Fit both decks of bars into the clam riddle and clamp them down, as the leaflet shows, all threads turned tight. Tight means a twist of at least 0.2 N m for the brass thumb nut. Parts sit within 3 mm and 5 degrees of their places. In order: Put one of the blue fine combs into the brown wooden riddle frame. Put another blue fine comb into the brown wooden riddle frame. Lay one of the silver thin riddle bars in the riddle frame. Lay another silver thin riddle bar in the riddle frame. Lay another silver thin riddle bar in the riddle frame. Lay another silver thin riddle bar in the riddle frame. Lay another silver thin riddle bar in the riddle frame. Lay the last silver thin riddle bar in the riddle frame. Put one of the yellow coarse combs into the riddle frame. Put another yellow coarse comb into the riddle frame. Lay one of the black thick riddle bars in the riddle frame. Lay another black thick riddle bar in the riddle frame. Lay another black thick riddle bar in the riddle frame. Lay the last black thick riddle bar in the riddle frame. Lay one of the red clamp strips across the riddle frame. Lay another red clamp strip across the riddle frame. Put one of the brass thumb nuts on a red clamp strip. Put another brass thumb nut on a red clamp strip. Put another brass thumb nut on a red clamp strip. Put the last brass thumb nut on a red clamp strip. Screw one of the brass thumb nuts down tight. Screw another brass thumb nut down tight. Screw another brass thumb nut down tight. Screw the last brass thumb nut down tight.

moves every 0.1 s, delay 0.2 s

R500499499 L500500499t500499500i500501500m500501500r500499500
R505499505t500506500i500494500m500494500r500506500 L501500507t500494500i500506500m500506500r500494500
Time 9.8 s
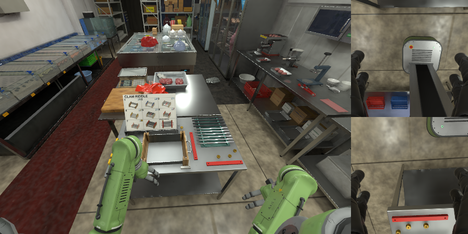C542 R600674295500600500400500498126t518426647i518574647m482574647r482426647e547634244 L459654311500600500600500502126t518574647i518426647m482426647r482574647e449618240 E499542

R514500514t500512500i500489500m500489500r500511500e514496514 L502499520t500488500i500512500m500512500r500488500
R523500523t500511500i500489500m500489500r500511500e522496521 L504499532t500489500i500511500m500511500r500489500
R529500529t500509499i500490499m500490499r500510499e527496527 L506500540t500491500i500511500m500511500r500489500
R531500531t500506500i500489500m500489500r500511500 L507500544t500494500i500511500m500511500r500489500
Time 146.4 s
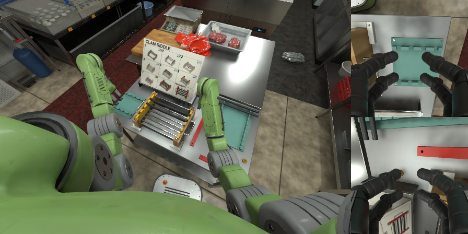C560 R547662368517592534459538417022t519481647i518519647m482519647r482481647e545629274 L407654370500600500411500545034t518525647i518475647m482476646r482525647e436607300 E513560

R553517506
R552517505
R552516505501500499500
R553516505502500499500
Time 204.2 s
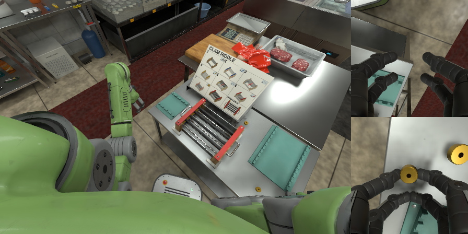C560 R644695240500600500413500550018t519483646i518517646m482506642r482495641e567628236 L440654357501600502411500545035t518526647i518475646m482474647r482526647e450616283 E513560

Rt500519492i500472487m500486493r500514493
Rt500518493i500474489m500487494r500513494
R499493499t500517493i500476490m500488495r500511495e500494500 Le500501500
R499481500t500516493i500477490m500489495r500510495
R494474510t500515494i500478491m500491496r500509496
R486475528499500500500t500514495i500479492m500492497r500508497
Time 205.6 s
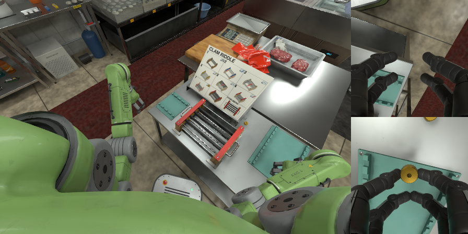C560 R628677277501600499413501550019t519483647i518518646m482507643r482495642e560625241 L440655357501600502411500545035t518526647i518475646m482474647r482526647e450617283 E513560

R479485548
R479485547
R478484548
R478485548r500504499
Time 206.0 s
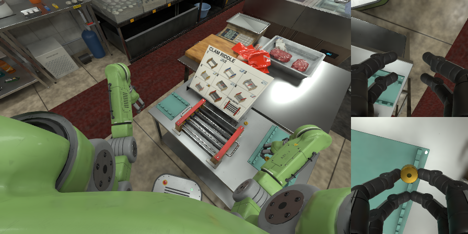C560 R619670298501600499413501550019t519483647i518518646m482507643r482495642e563623247 L441655357501600502411500545035t518526647i518475646m482474647r482526647e450617283 E513560

R479485548
R479484548
R479486547r500504498
R479489547e505489530 Le500501501
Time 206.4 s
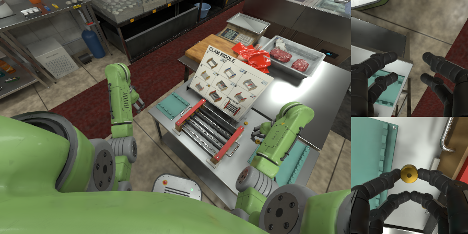C560 R610665316501600499413501550019t519483647i518518646m482507643r482494643e565620255 L440655357501600502411500545035t518526647i518475646m482474647r482526647e450617283 E513560

R481495542t500510496i500485494m500497498r500503498
R484501533
R490504520
R496502507t500512496i500483494m500495498r500504498
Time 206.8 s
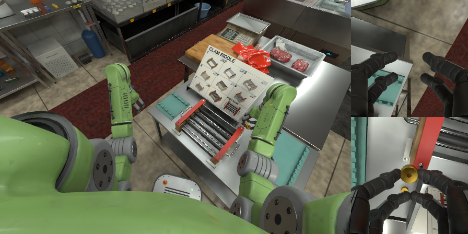C560 R602662335500600499413501550019t519483647i518518646m482507643r482494643e567616268 L440655357501600502411500545035t518526647i518475646m482474647r482526647e450617283 E513560

Rt500513495i500482493m500494498r500506498
Ri500481493m500493498
R501499499501500500500i500482493m500494498
Rt500512496i500483494m500495498r500505498
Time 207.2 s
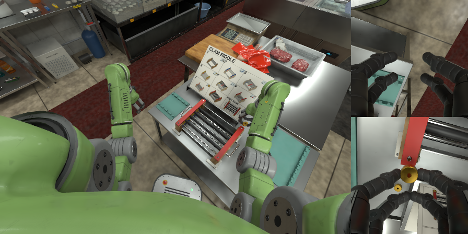C560 R600663339500600499413501550019t519483647i518517646m482507643r482495643e567617271 L440655357501600502411500545035t518526647i518475646m482474647r482526647e450617283 E513560

R500500500t500511496i500484494m500496498r500504498
R498500497t500510496i500485495m500497499r500502499
R496500492i500486495m500498499
R495501490t500509496i500487495r500501499
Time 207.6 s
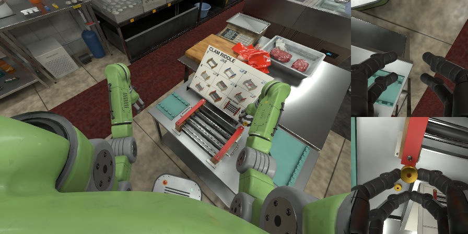C560 R600663339500600500413500550019t519483647i518518647m482507643r482494643e567617271 L440655357501600502411500545035t518526647i518475646m482474647r482526647e450617283 E513560

R495503491t500509497m500499499
R496504495m500498499
R499505498t500511496i500484494m500496498r500504498
R500506499m500495498
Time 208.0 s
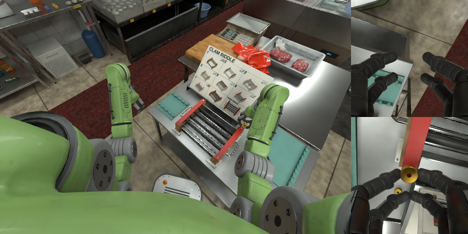C560 R598664336500600500413500550019t519482647i518518647m482507643r482494643e565619268 L440655357501600502411500545035t518526647i518475646m482474647r482526647e450617283 E513560

R500506499m500496498
R499504499
R500501499
hold
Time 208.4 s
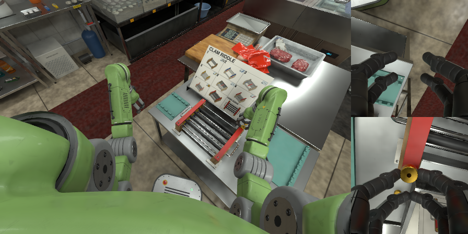C560 R598667335500600500413500550019t519482647i518517646m482507643r482494643e565620267 L440655357501600502411500545035t518526647i518475646m482474647r482526647e450617283 E513560

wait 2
Rt500506498i500492497m500498499r500502499
Rt500501500i500499500m500499500r500501500
Rt500499500i500501500m500501500r500499500
Rt500498500i500501500m500502500r500498500
Rt500498500i500502500m500502500r500497500
Rt500497500i500502500m500503500r500497500
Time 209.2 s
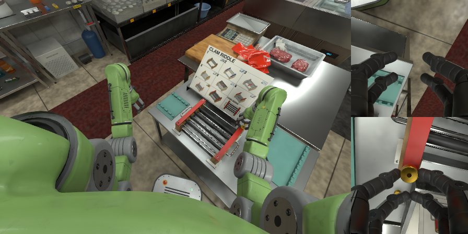C560 R598667336500600500413500550022t519481647i518519647m482508643r482493643e565620268 L441655357501600502411500545035t518526647i518475646m482474647r482526647e450617283 E513560

Rt500495500i500505500m500510502r500489502
Rt500497500i500504500m500512503r500488503
Ri500502500m500511503r500489503
Rr500493502
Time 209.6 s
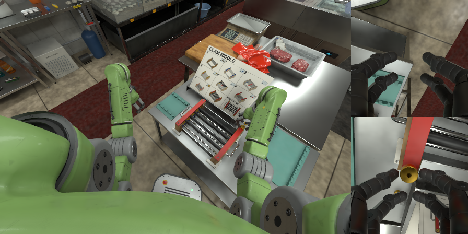C560 R598667336500600500413500550031t519476647i518523647m482517645r482484644e565620267 L440655357501600502411500545035t518526647i518475646m482474647r482526647e450617283 E513560

R500494499m500504501
R500485499
R506479497500505500500
R518479493500512500500r500499500
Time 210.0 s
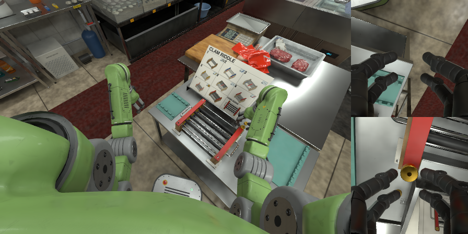C560 R598665336500600500413500550032t519476647i518524647m482523647r482477646e565619267 L440655357501600502411500545035t518526647i518475646m482474647r482526647e450617283 E513560

R529489492500519500500
R533506496500525500500
R533519501500528500500
R531524506500528500500
